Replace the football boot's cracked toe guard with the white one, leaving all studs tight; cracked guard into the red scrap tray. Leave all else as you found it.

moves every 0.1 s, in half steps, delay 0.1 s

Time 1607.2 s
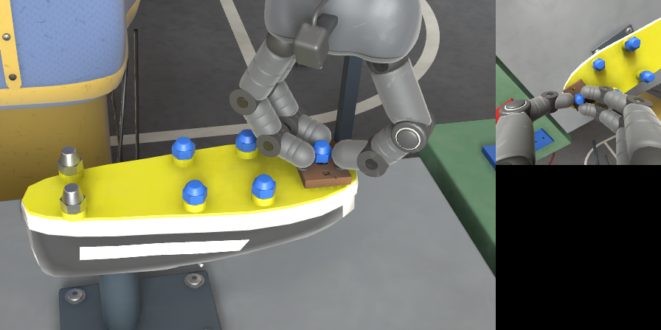C538 R521597381500600500410500543010t500481658i515514660m485512660e417464396

Rt500498500m500509500
Ri500503500m500505500
hold
Rm500499500
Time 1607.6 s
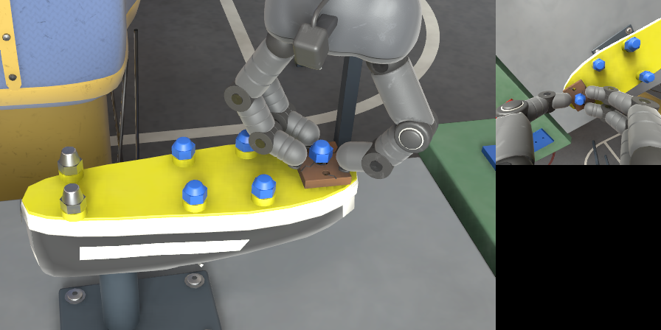C538 R521597381500600500410500543021t500477658i515520660m485521660e417464396

hold
R500498503498502499500
R500498503498504499500t500505501i500496500m500496500
R499498502500504500500t500505500i500495500m500495500
Rt500505500i500495500m500495500
Rt500504500i500495500m500495500
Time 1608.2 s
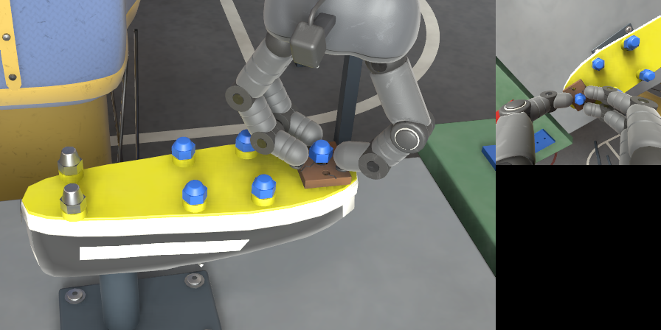C538 R521597381500600500411500545015t500481659i515518660m485518660e416464396

Ri500495500m500495500
Rt500503500i500495500m500495500
R500498503t500498500i500495500m500495500
Ri500499500m500494500
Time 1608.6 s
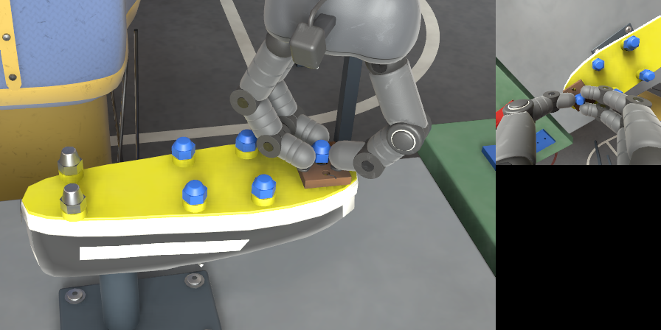C538 R521597381500600500411500545006t500484659i515512660m485513661e416464396

R500498503500498500500t500501499i500499499m500499499
R502498501t500504498i500498498m500498498
R502498501500498500500t500506497i500496498m500497497
R502498501500496500500t500503499i500498499m500498499
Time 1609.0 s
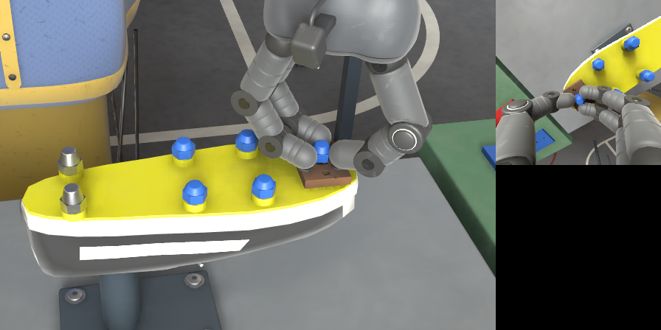C538 R521597381500600500410500544004t500484658i515511660m485511660e416464396

Rt500499500i500499500m500499500
Rt500497501i500501501m500501501
Rt500496500i500502500m500502500
Rt500496500i500504500m500504500
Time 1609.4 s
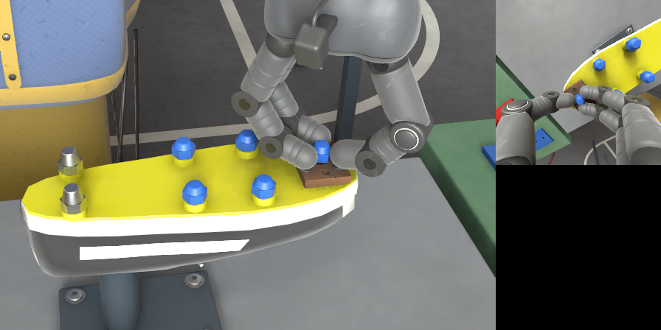C538 R521597381500600500409500542007t500483659i515512661m485511661e417464396

Rt500495500i500505500m500505500
Rt500496500i500509499m500510499
Rt500498500m500510499
Ri500504500m500506500
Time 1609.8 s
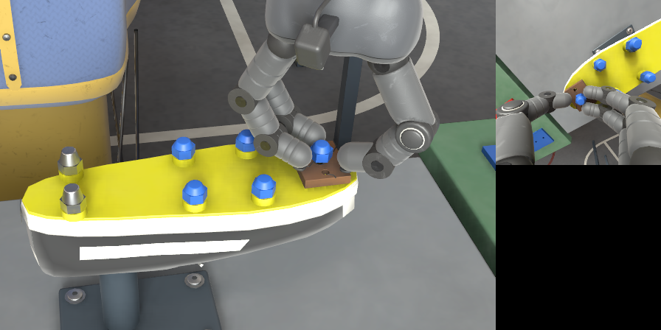C538 R521597381500600500409500542019t500478659i515519660m485519660e417464396

Rm500501500
Rt500501500m500498500
hold
R498498503500504500500
R498498503500506500500t500504500i500496500m500496500
Rt500504500i500495500m500495500e502500504
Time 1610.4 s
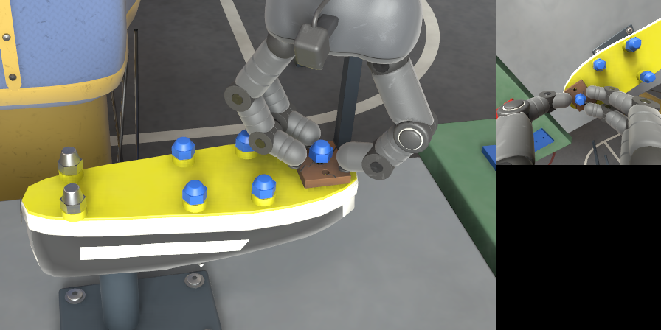C538 R521597381500600500410500543021t500478658i515521660m485521660e416464396

Rt500504500i500495500m500495500
Rt500503500i500495500m500495500
Rt500503500i500495500m500495500
Rt500503500i500495500m500495500
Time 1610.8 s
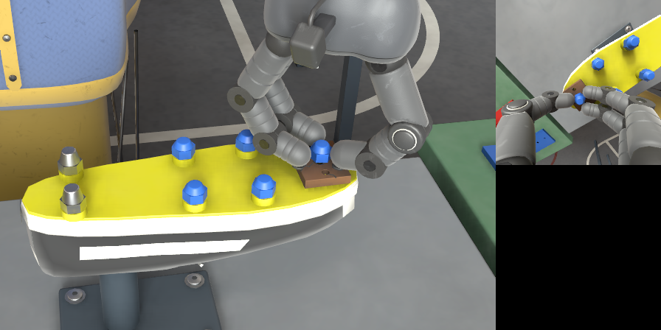C538 R521597381500600500411500545010t500483659i515515660m485515660e416463397

Rt500498500i500495500m500495500
Ri500499500m500495500
Rt500500499m500500499
Rt500503499i500498499m500499499
R500498500500498500500t500505498i500497498m500498498
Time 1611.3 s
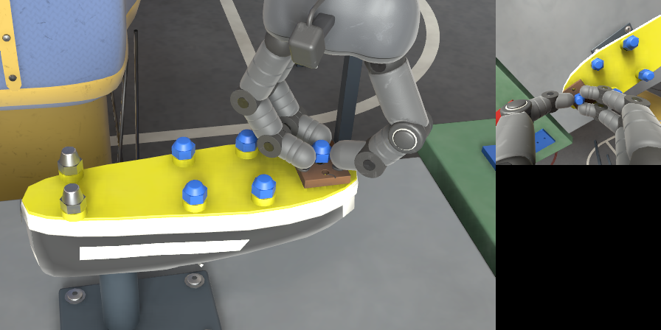C538 R520597381500600500411500545007t500482659i515512661m485510660e416463396

Rm500498499
R499496502500496500500
Rt500501499i500499499m500499499
Rt500499500i500500501m500500501
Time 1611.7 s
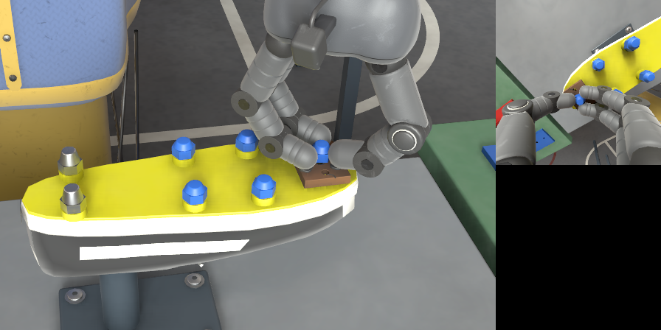C538 R520597381500600500410500543004t500484658i515511660m485511660e416463397

Rt500498500i500502500m500502500
Rt500497500i500503500m500503500
Rt500496500i500505500m500505500
Rt500494500i500509500m500509500
Rt500497500i500507500
